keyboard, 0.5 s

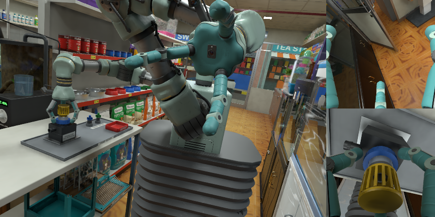R -398 328 922, 0 100 0, 57 0 82, 64, tips 0 -40 146, 34 20 146, -34 20 146. L 28 14 278, -51 34 -79, -84 0 54, 142, tips 0 82 147, 71 -41 147, -71 -41 147. Base. Camera 433, 3 23 97, 99 -14 0

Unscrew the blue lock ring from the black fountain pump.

R> e57 x1
